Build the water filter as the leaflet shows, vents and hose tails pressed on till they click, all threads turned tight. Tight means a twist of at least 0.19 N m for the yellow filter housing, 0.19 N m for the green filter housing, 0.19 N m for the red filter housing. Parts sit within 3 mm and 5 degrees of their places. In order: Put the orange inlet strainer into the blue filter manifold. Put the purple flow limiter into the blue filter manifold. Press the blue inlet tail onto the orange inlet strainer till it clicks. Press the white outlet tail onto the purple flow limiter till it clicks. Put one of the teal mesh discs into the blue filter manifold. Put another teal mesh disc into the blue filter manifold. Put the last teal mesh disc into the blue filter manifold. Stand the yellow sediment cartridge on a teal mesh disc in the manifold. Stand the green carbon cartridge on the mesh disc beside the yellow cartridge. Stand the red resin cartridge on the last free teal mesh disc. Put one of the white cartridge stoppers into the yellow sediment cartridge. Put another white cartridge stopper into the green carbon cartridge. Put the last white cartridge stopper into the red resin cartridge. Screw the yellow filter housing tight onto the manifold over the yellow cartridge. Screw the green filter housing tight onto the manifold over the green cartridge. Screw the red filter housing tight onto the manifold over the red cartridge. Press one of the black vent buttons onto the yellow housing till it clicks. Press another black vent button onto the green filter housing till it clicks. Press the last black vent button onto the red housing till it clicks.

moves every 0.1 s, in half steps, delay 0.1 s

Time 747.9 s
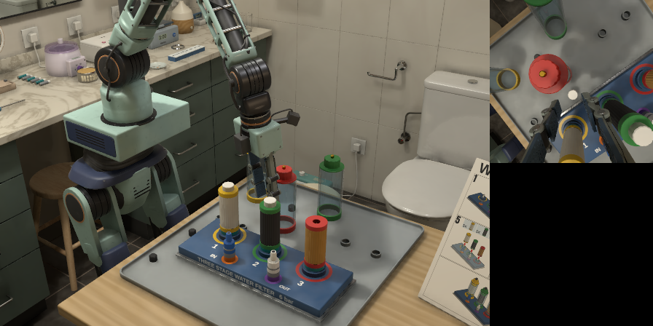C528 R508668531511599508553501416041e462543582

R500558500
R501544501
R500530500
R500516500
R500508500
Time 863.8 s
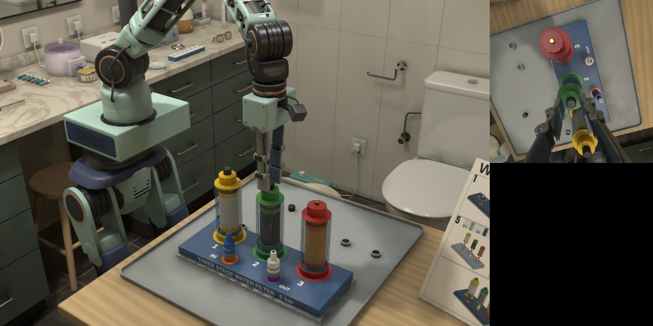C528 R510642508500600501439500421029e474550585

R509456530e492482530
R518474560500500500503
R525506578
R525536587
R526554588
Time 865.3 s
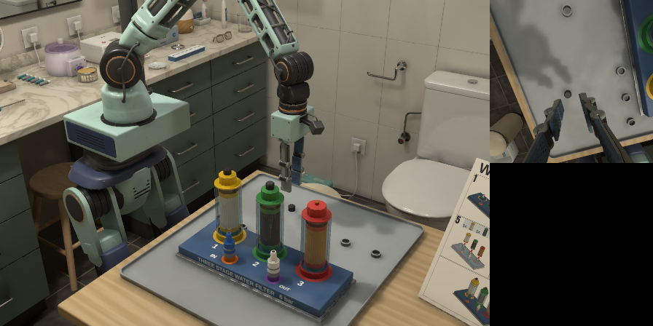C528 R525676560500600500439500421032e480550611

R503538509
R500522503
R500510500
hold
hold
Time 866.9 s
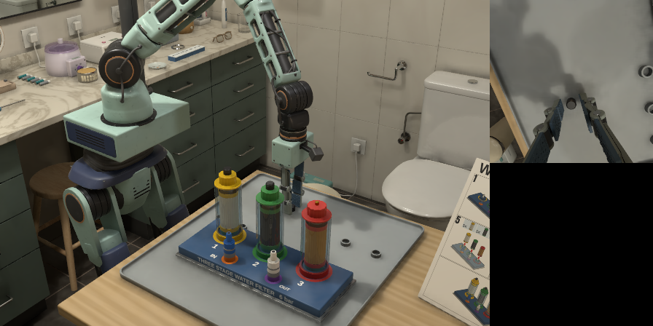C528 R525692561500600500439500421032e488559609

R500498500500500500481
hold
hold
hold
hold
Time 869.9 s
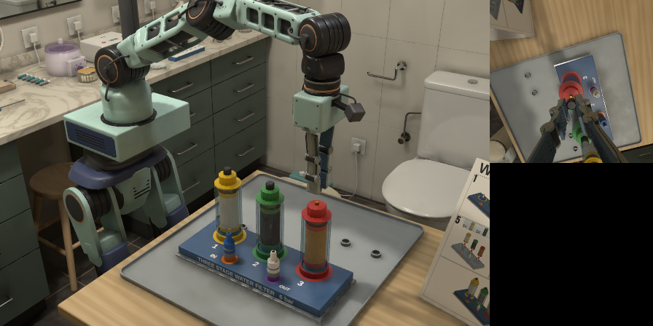C528 R532637491500600501439500421017e481574562

hold
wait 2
R501512501
R503524500
R501526499
R501520499
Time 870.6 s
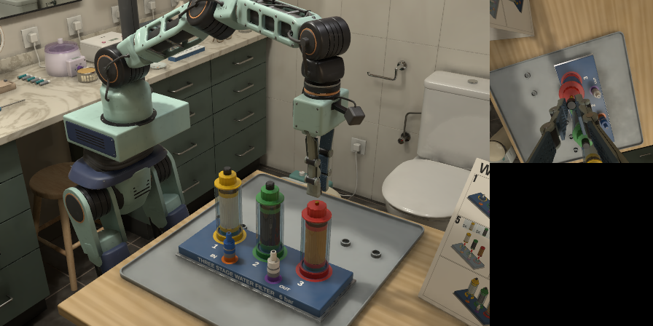C528 R532640492500600501439500421017e481574563

R500516500499500499500
R500516500
R500518500e510504507
R500522500
R500524500
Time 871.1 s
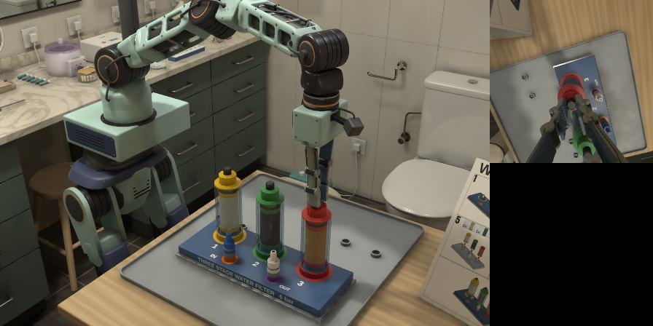C528 R532645491501600500439500421017e483574564

R500532500
R500534500
R500534500503500503500
hold
hold
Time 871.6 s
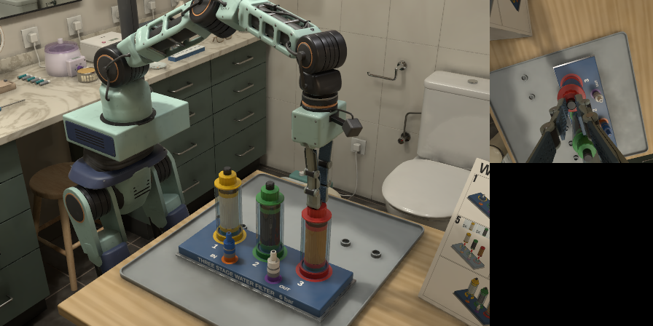C528 R532645492501600499439500421017e483574565

R500522500
R500512500
R500504500
R500498500
R500496500
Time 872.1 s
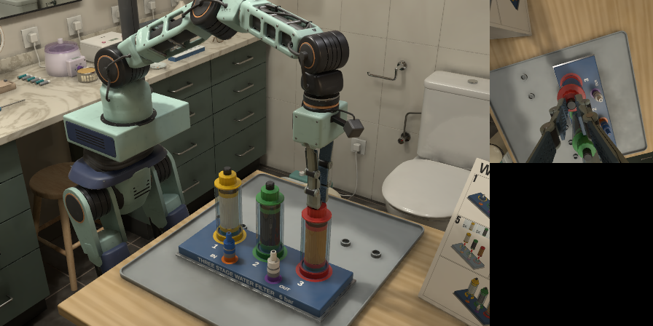C528 R532645491500600500439500421017e483574564

R500494500
hold
hold
R500494500500500500513
hold
hold
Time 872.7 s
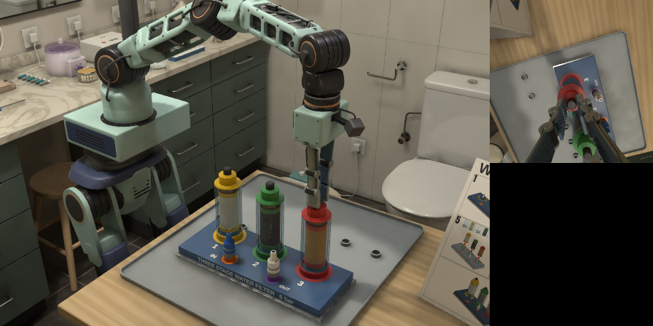C528 R532644491500600500439500421025e483574564

hold
hold
hold
R500482500
R497460503
R484446518
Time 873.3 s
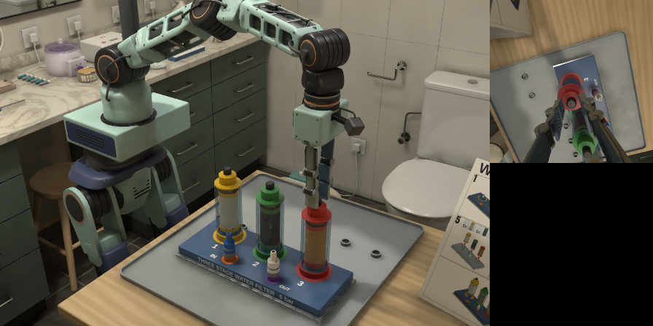C528 R532643491500600500439500421030e483574564

R470444535
R454448550
R448454555500500500540
R451462553
R458470546e476452553
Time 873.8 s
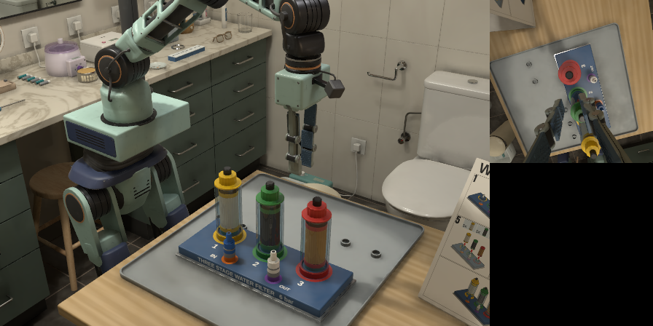C528 R523629501501600500439500421030e477558576

R468478533e484468538
R478484524
R487490512
R494496506
hold
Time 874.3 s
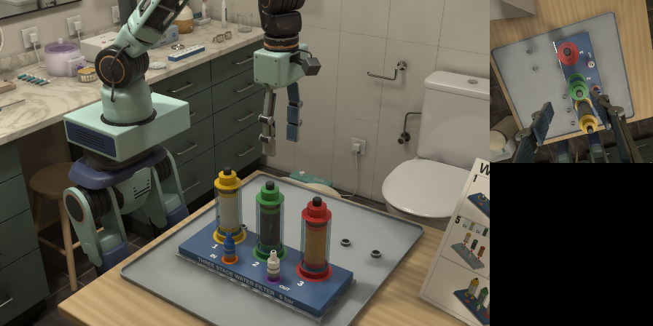C528 R515623509500600500439500421070e472548586

R500500500
hold
hold
hold
hold
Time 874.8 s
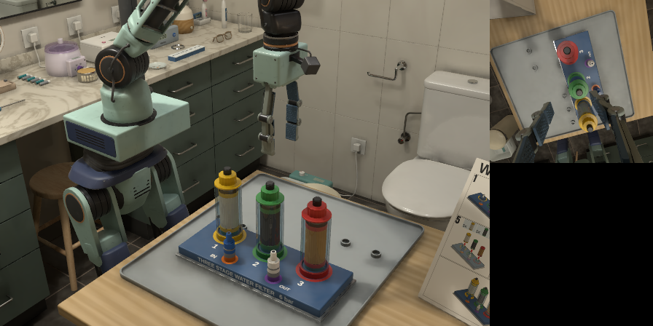C528 R515623510500600500439500421070e472548586

hold
hold
hold
hold
hold
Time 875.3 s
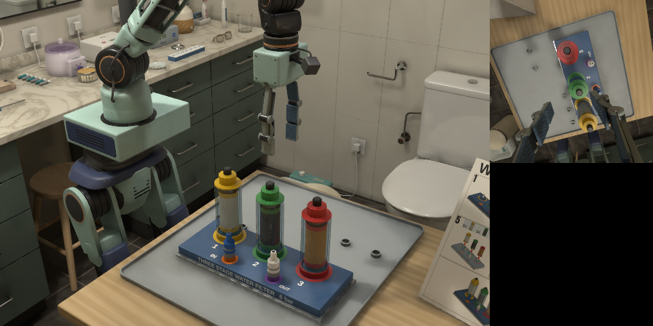C528 R515623510500600500439500421070e472548586

done
